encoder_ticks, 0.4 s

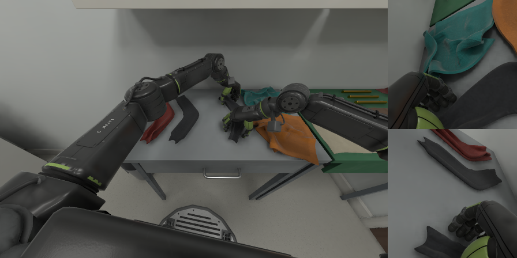R joints 83 48 -82 110 92 -57 -11, 448 -94 785, 1 0 -100, 34 94 0, 56, tips 15 11 125, 21 82 125, 4 82 126, -12 83 122, -28 84 109. L joints 86 -2 -79 37 92 -58 -23, 647 -69 785, 0 0 -100, -55 84 0, 55, tips 15 -13 125, 21 -83 126, 4 -84 125, -13 -84 121, -27 -86 109. Torso joints 227. Base. Head 10 50. Camera 99 12 1192, 63 11 -77, 17 -98 0
2994,2597,1114,3299,3099,1395,1928,56,15,11,125,21,82,125,4,82,126,-12,83,122,-28,84,109,3028,2030,1146,2465,3099,1383,1790,55,15,-13,125,21,-83,126,4,-84,125,-13,-84,121,-27,-86,109,227,0,0,2048,2162,2616

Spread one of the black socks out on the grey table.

2993,2597,1114,3299,3099,1395,1928,51,15,16,125,21,79,125,4,80,126,-12,80,122,-28,82,109,3027,2029,1146,2462,3099,1383,1788,55,15,-12,124,21,-81,125,4,-81,125,-13,-82,121,-27,-84,109,227,0,0,2048,2162,2616
